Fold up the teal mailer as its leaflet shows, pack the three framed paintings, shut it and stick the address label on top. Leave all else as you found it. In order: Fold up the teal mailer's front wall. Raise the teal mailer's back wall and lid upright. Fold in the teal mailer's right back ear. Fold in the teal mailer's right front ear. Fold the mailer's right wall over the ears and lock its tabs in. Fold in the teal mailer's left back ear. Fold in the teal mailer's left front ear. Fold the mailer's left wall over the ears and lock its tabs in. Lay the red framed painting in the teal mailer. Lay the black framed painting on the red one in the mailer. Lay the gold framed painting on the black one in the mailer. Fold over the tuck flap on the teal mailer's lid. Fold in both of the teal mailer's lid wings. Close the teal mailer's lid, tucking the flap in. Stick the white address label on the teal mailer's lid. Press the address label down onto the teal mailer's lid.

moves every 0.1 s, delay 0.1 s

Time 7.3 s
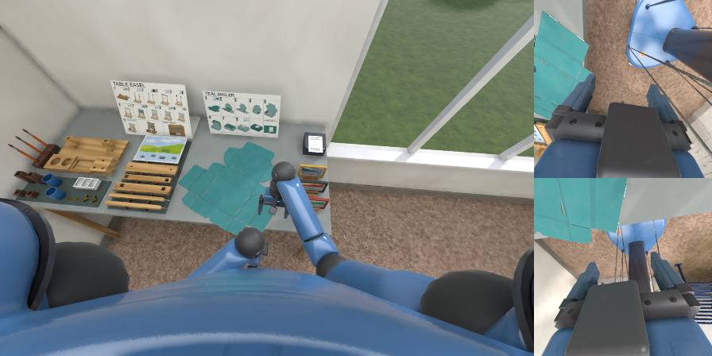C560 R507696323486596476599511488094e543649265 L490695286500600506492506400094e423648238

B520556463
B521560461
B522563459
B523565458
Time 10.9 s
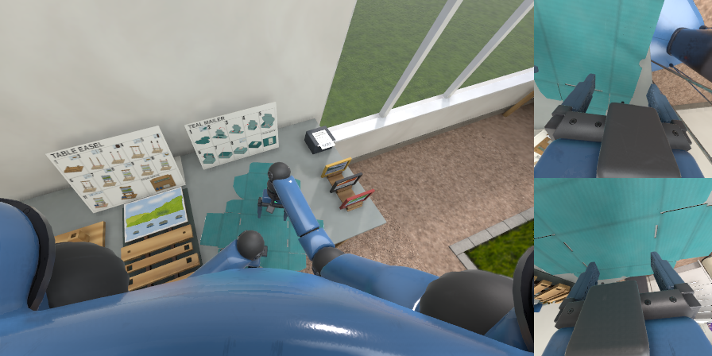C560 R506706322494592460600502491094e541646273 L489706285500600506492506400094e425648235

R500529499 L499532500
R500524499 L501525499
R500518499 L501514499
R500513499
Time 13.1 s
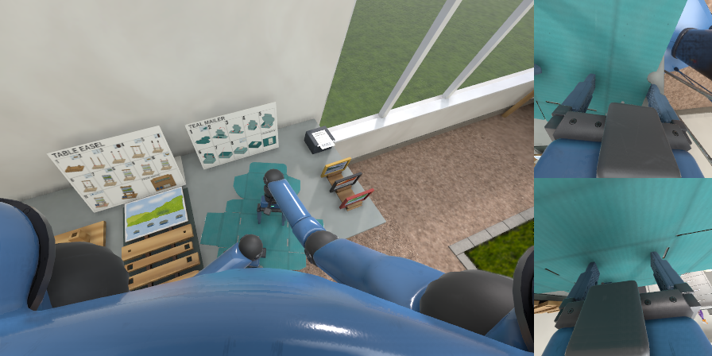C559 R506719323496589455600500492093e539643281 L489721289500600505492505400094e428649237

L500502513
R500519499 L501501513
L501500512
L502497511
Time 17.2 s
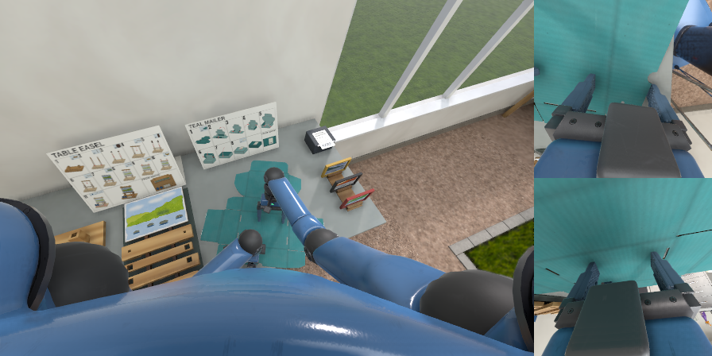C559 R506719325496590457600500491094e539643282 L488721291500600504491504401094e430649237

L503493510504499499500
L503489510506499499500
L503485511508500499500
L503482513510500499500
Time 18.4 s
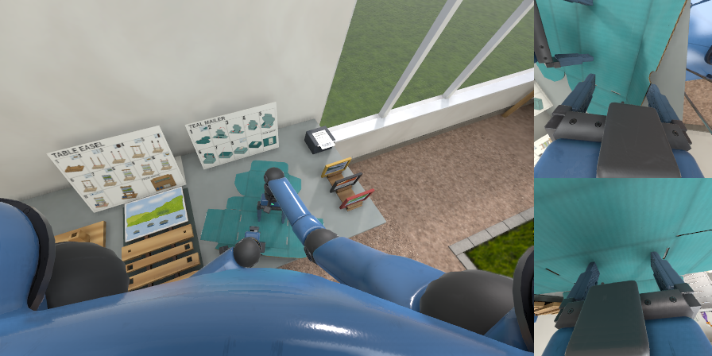C559 R506719326496590457600500490094e539643282 L489702299503593536490536407094e420646235

L503498525515500498500
L502502525513500498500
L500506525511499499500
L494511524
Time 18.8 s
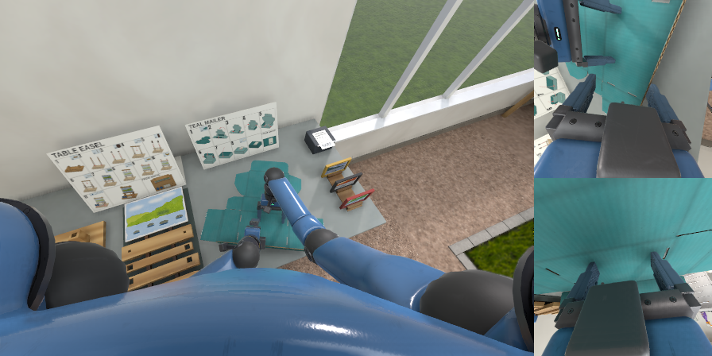C559 R506719325496590457600500490094e539643281 L490697308505585553491553416092e420646234

L488515523502499499500
L487511523500499499500
L486512520500500500500
L489514517499500500500
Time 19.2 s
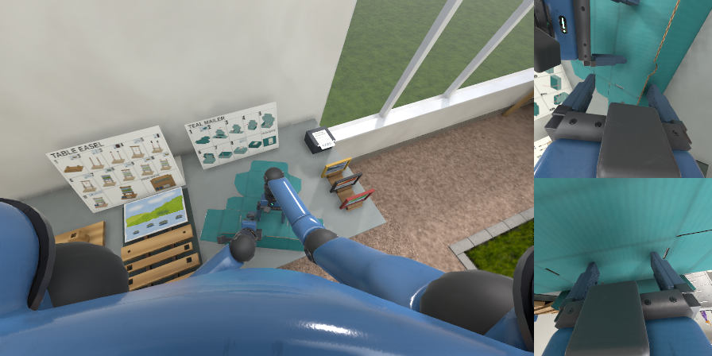C559 R506719325496590457600500490094e539643281 L486701315506584554492554416094e423646230

L493514516
L496514513
L497515512
L497517511
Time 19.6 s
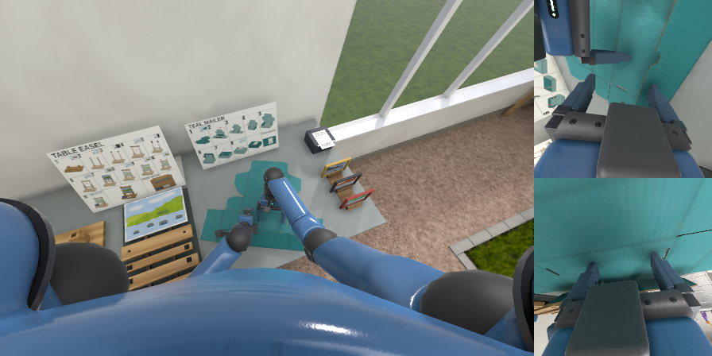C559 R505719326496590457600500490094e538643282 L483706320506585552493552415094e428647230

L497517511
hold
hold
hold
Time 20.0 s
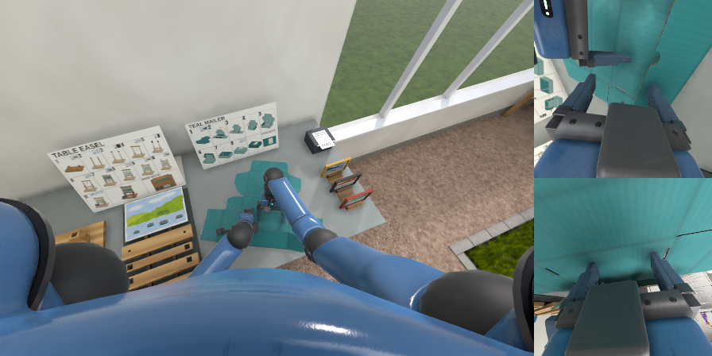C559 R506719326496590458600500490094e538643282 L483707322506586550492551414093e430648231

hold
hold
hold
hold
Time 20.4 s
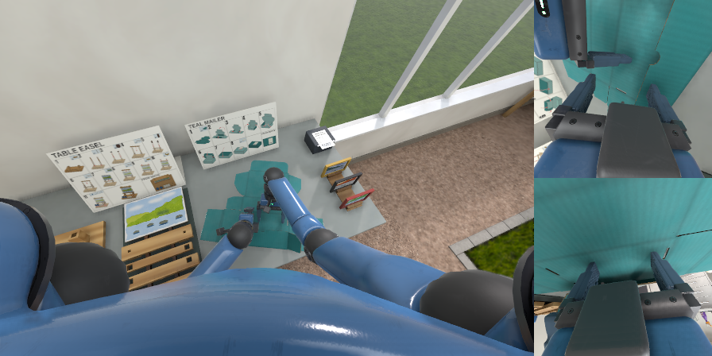C559 R506719325496590457600500490094e538643282 L483708322506586551493551414094e430648231

hold
hold
hold
hold
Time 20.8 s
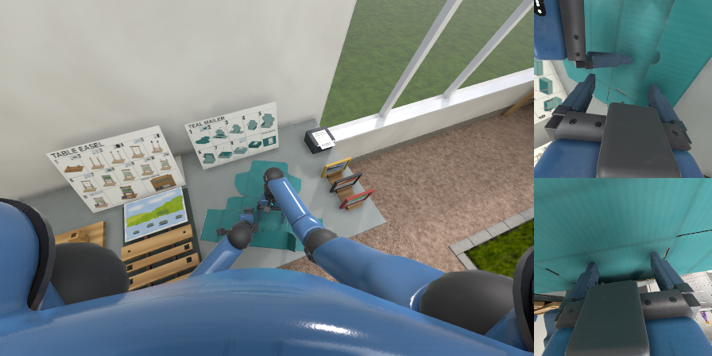C559 R506719325496590457600500490094e538643281 L483709322506585552493552415094e430648231

hold
hold
L496489491
L494474476
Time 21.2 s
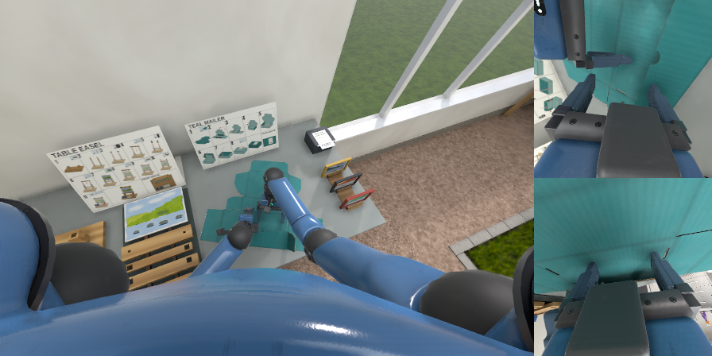C559 R506719325496590457600500490094e538643281 L483709322507585552493552415094e430648231

L495475467
L496481465501500501486
L497477475500498500500
R501510496 L497471487498493497500
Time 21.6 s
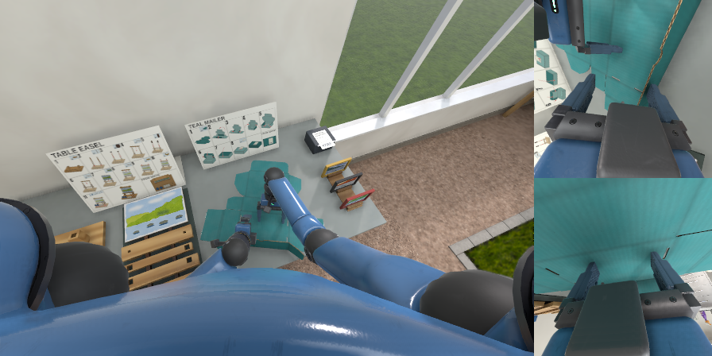C559 R506719325496590457600500490094e539643281 L481699308505584553492553416094e417643227

R503496501500497500500 L497480496494481492500
R505482509501494501500 L496493501491471488500
R511478522504487504500 L496499502490467486500
R518485531506479505500 L496502501490466486500
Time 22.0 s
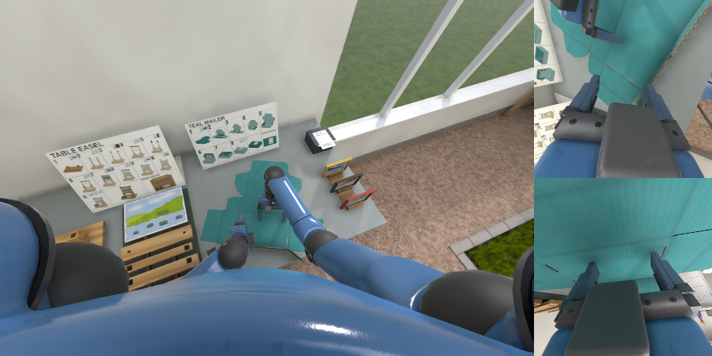C560 R508714327497591458600502497094e540643280 L479691304501589546527543414080e419644225

R523492538508473506500 L497504501490465486500
R525496543510470508500 L497505502490465486500
R526498544511469508500 L501508503490466486500
R526498545511468508500 L507512503491466487500
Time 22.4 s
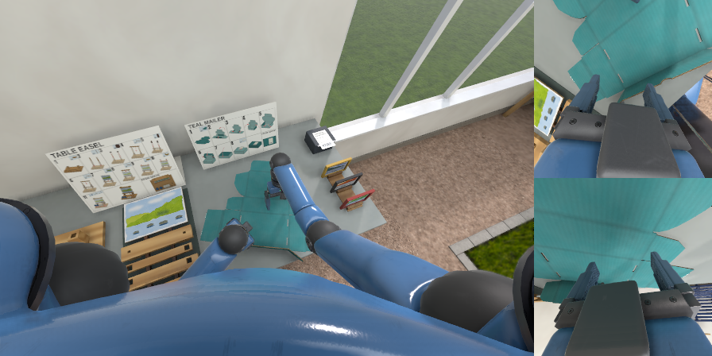C560 R518711344502595470592510539094e541639288 L478692305501595531576520438080e428647227

R526498545511468508500 L517520501493465489500
R525498545511468508500 L525528501495466491500
R522500540510471507500 L521534501496476494500
R519503534509476506500 L512537500498487497500
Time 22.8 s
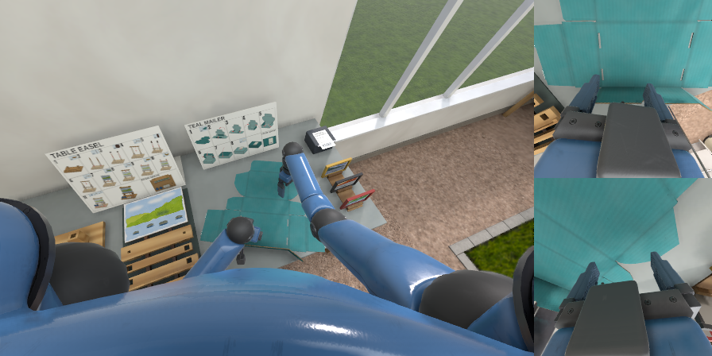C560 R528710361501599485566510575094e544636293 L485701306502597523597503478080e431649232

R512509522507484504500 L505537500499494498500
R505513511504492502500 L500534500500498499500
R501518503 L499520499
R500520501 L500506499
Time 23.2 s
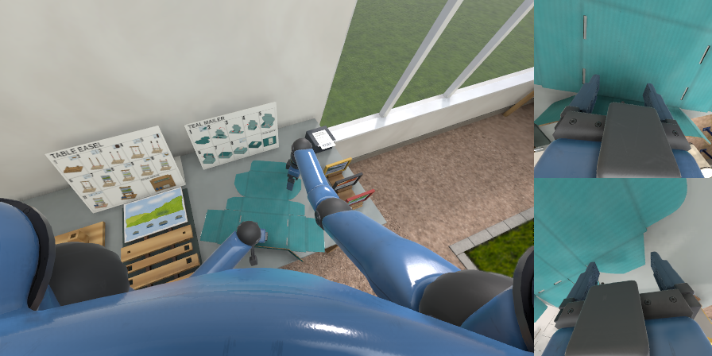C560 R534714371497600494544506590094e547632299 L488717306502598521600500491080e433650235

R500513500
R500504500
hold
R500500499500499500500
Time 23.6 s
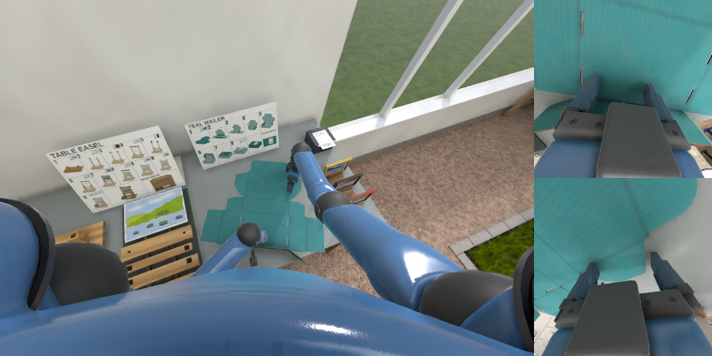C560 R534719372497600495544506590094e546629302 L488718306502598521600500490080e433650235

hold
R500500500500500500500
hold
hold
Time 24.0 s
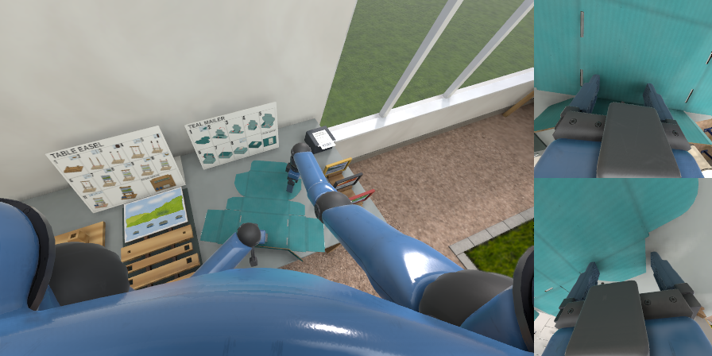C560 R534719372497600495543506590094e546629302 L488718306502598521600500490080e433650235

hold
L500500499
L500500498
hold
hold
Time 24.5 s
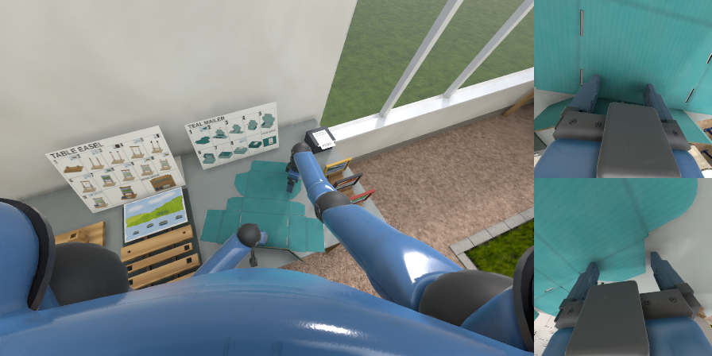C560 R534719372497600495543506590094e546629302 L488718305502598521600500490080e433650235

hold
R499503498 L500504500
R498506497500501500500 L500508500
R498505495 L500509500
R497502492 L500509500
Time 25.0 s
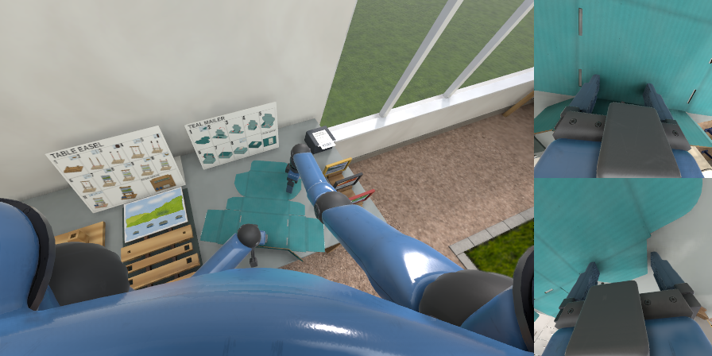C560 R534720371497600495544506590093e546629302 L488720306502598521600500490080e433650235

R495502490 L500510500
R495502489
R495502489
R495501489
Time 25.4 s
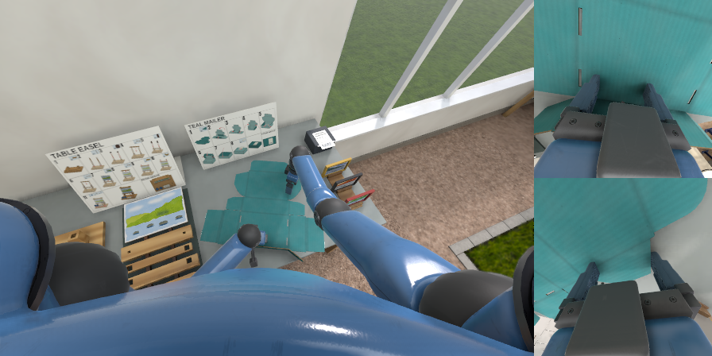C560 R533720370498600498544503590094e546633298 L488720305502598521600500490080e433650235

R495498490497499502500
R495495490497499503500
R495492490497499505500
R495489489496499507500
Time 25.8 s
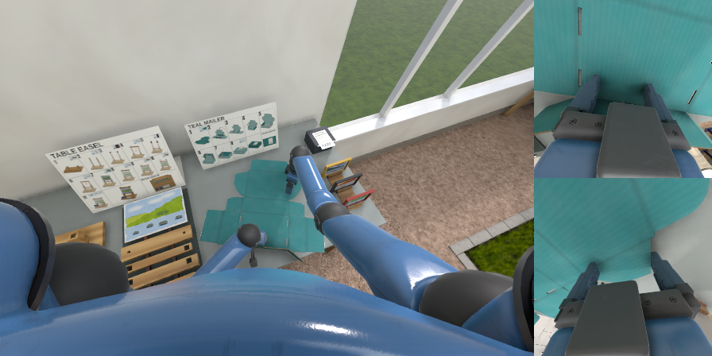C560 R533718370497600499544503590094e547635295 L488720305502598520600500490080e433650236

R496485488496499508500
R496483486497498508500
R496480483497496509500
R496478480497495510500
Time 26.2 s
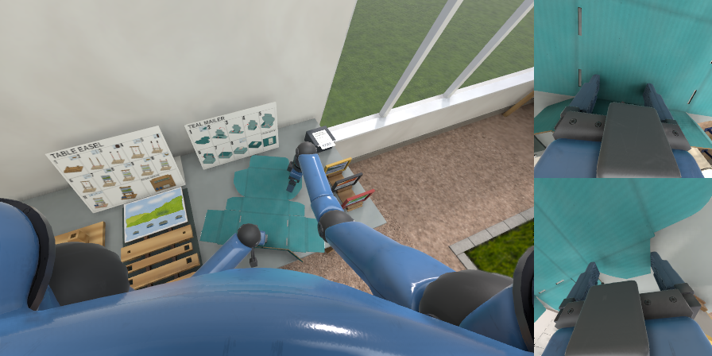C560 R533709368487599500542506591094e550639289 L488720305502598520600500490080e433650235

R497477476497494511500
R497477473498492511500
R498479469498491510500
R498482466497490508500
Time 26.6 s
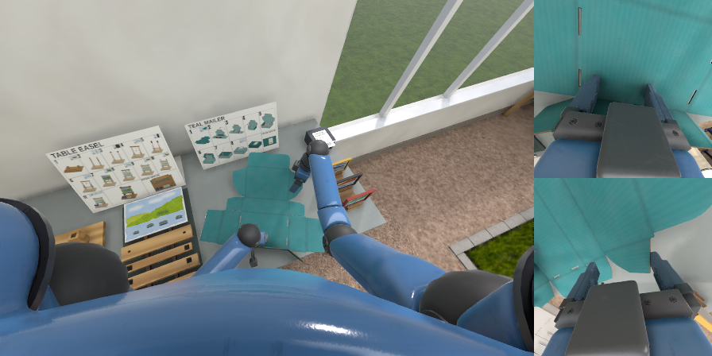C560 R533698362475597500534508594094e552643282 L488720306502598521600500490080e433650236

R498487464497488507500
R498491463498488506500
R498496461498487504500
R499501460498487503500
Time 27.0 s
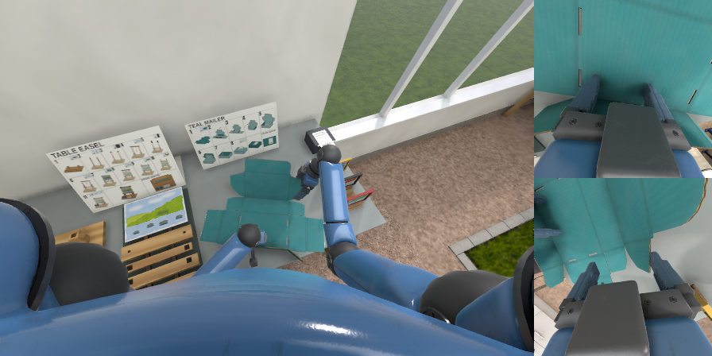C559 R534689348467594499519508598094e554648271 L488720306502598521600500490080e433650236

R499506461497486501500
R499511462497486499500
R498516463497487498500
R498521465497488496500
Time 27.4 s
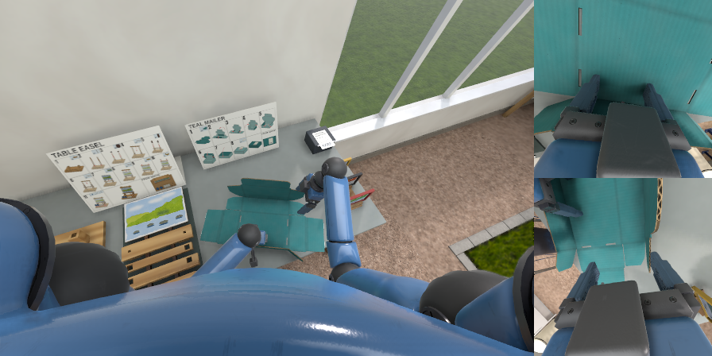C559 R534689330467594495499505600093e555652254 L488720306502598521600500490080e433650237

R499524470497489494500
R498526479498491494460
R495523503503496497460
R494515524509502501460
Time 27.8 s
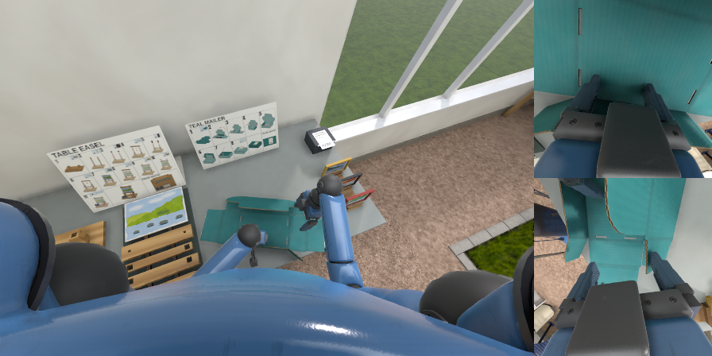C559 R534696319474596492487505599094e555652246 L488720306502598522600500490080e433650237

R495511530515506503460
R496509528520508504500
R495511528522510505460
R495513528521510505460
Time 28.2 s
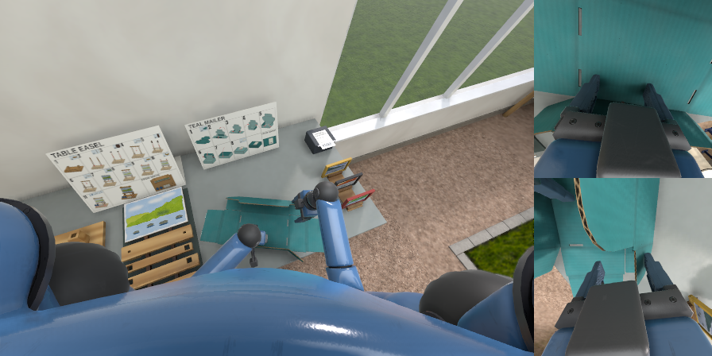C560 R531702331471594519496479598058e555652240 L488720306502598521600500490080e433650236

R497508523521509504460
R499501516521507502460
R500498508513504501460
R501498503505501501500
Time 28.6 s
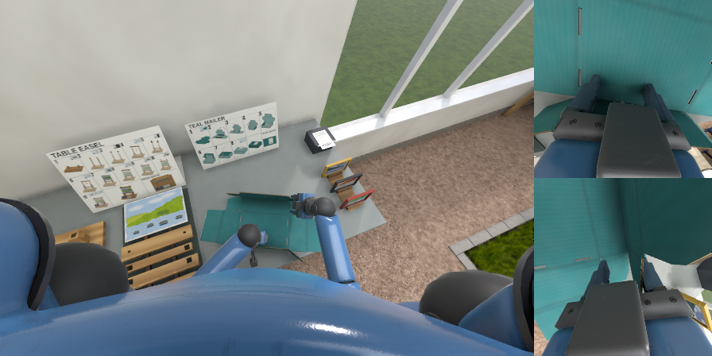C560 R530705339471582549508451587054e557651231 L488720306502598521600500490080e433650236

hold
hold
R500501501
R500501501500500500461
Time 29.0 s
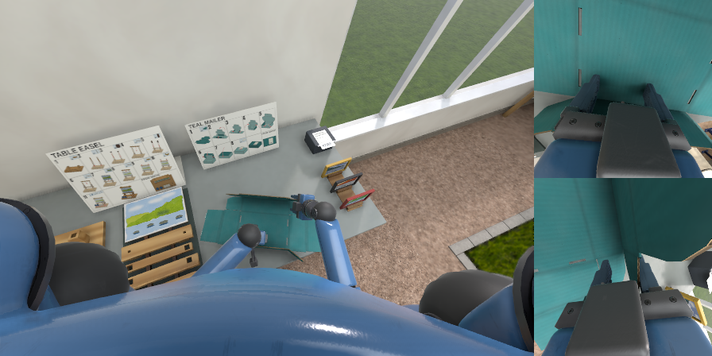C560 R530704339471581551509449586031e557651231 L488720306502598521600500490080e433650236

hold
hold
hold
R500491501496500500500
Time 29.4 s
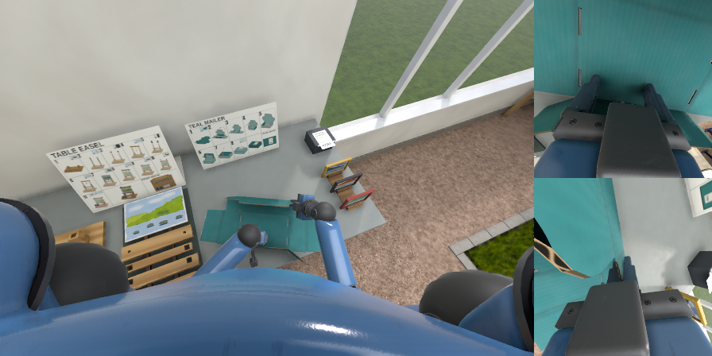C560 R530704340471581551509449586006e557651231 L488720306502598521600500490080e433650236

R500481501492500500500
R500474499489500501500
R499470494487500501500
R498470487485500501500
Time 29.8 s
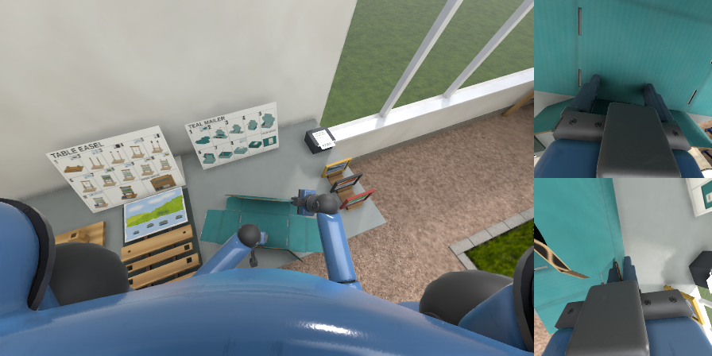C560 R530695339470586541509460591006e556652237 L488720306502598521600500490080e433650236

R498474480485500501500
R497482473486500501500
R496491468488500501500
R496502466492499500500
